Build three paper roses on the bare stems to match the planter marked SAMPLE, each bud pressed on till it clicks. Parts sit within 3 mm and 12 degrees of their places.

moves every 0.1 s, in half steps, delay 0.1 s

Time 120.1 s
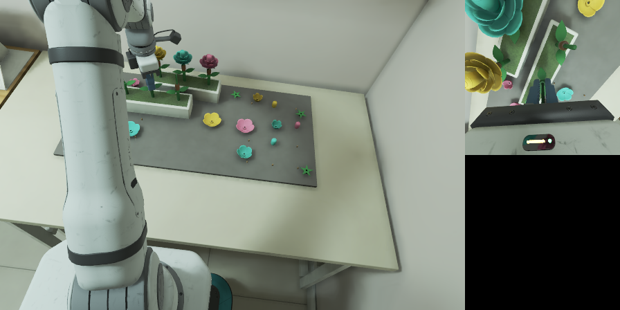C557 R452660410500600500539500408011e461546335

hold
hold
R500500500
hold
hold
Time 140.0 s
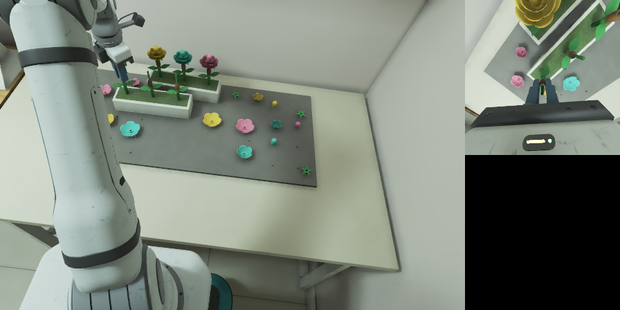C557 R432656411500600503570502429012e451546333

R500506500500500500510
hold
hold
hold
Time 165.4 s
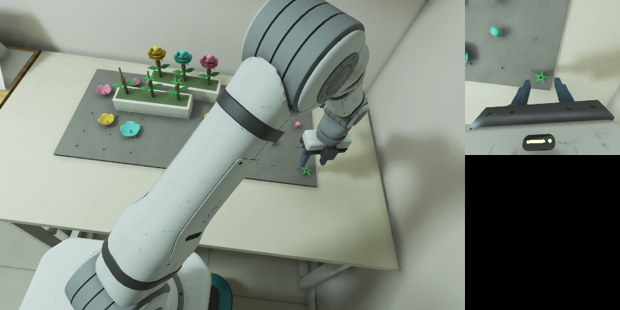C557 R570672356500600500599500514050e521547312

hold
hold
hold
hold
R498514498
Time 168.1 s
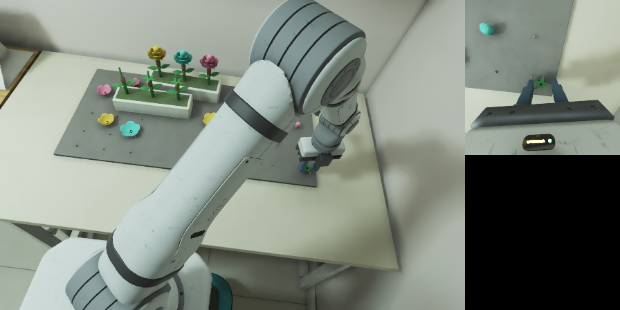C557 R569678356500600500599500513035e523549314

R412436535500510500500
R403442538500510500500
R399448541500510502500
R396452543500510502500
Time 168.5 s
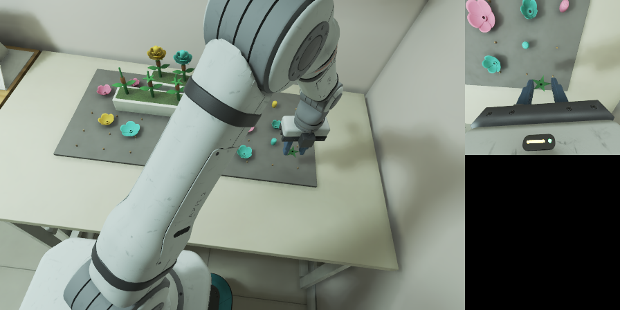C557 R553665362500600500600500507035e510540313

R395456540500512502500
R396458543500512500500
R394460542500512500500
R394462542500512502500
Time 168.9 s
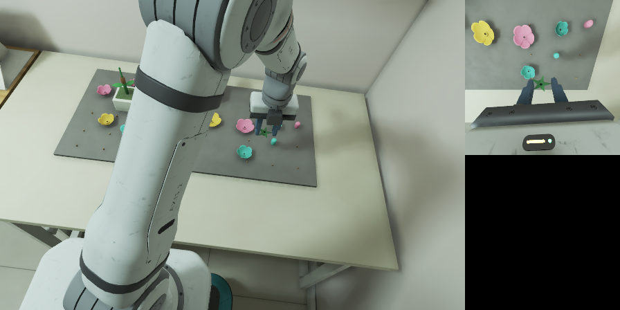C557 R532656371500600500600500499035e497534312

R394464542500512502500
R394466542500512502500
R392468544500512500500
R392468544502512500500
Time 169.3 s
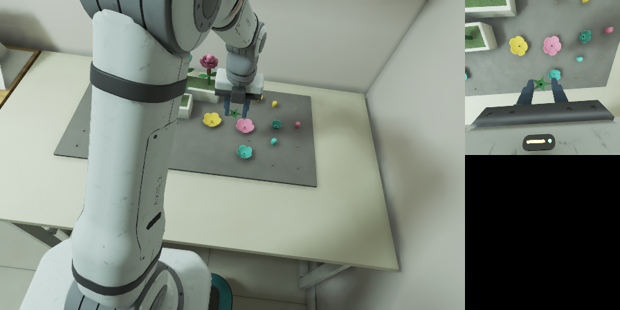C557 R511648379500600499600500491035e486531311

R392470544502512502500
R392472544500512502500
R390474544500512502500
R390474546500512500500
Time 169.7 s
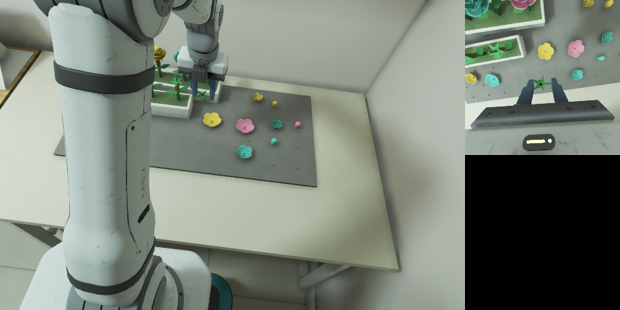C557 R489642388500600500598500482035e477530313

R390476544502512502500
R392478544500512502500
R390482544500512502500
R390484546500510500500
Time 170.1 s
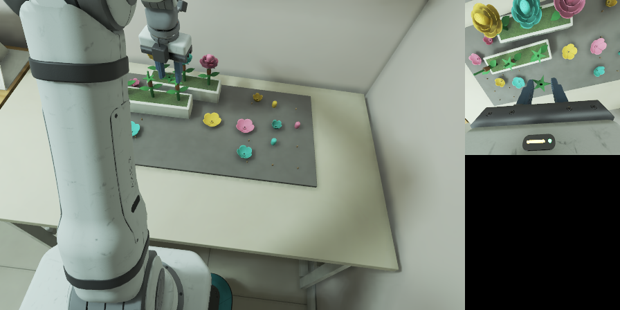C557 R467638397500600500597500474035e468532316

R388490545502510500500
R390496544502510500500
R399510541500508502500
R414520535500506502500
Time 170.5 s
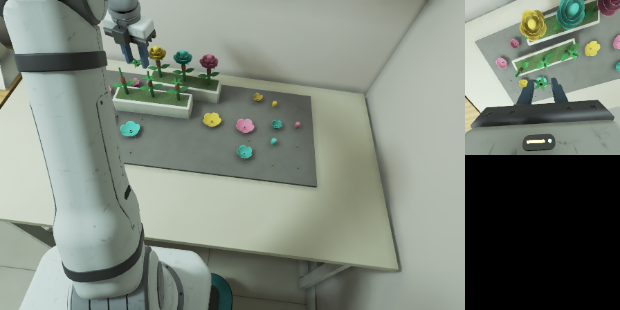C557 R445635406501600500594499467035e459537323

R446530524
R474532508
R496522501502502500500
hold
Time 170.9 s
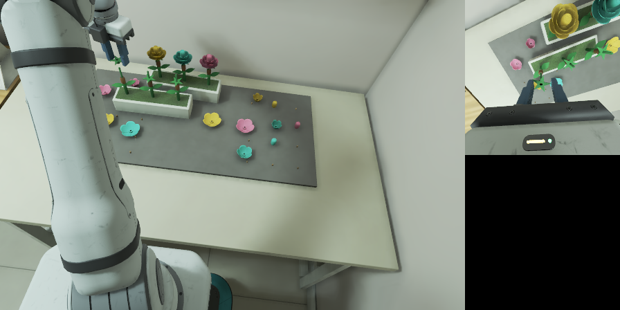C557 R432641411500600500593500464035e453542329

R500500500
hold
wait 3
R500502500
R500504500
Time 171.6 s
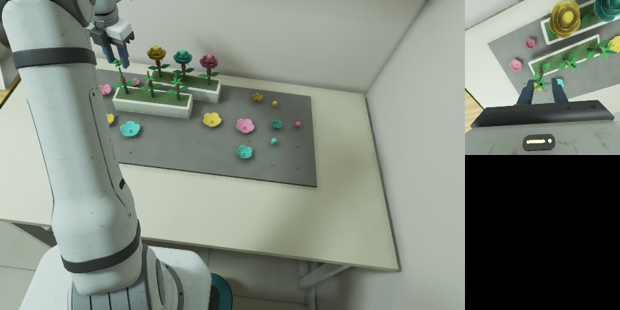C557 R432642411500600500593500463035e453543329

R500508500
R500510498
R500512498
R500512500
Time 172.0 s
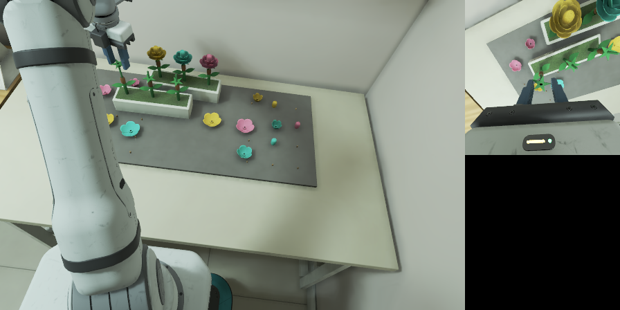C557 R432643411500600500593500463035e453543330

R500512500
R500512500
R500512500
R500512500
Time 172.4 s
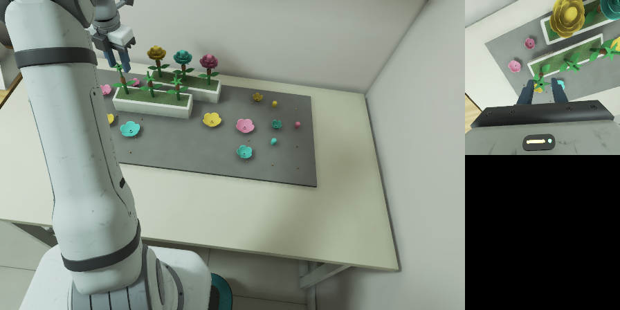C557 R432646411500600500593500463035e453544331

R500514500
R500512498
R500512498
R500512500
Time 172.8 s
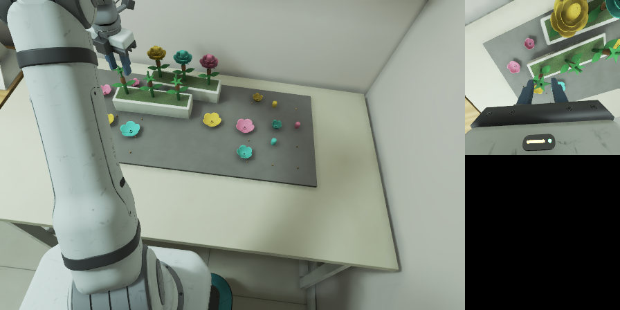C557 R432648411500600500593500463035e452545332

R500512500
R500512500
R500510500
R500510500
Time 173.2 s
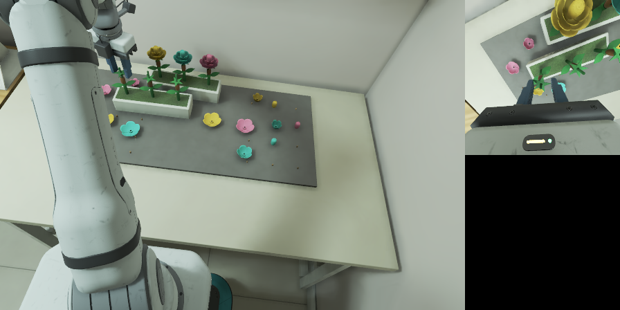C557 R432651411500600500593500463035e452545332

R500508500
R500504500498500500510
hold
R500500500
